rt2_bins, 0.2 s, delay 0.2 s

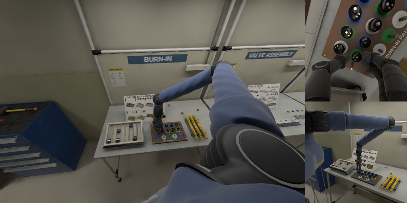R 562 -434 56, -1 0 -100, -100 10 1, 33, tips 0 -28 177, 15 27 178, -15 27 178. Base. Camera 125 -60 890, 62 -45 -64, -59 -81 0

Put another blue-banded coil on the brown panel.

0 143 154 144 122 125 126 211 128 130 128 128 126 128 128 126 128 128 128 128
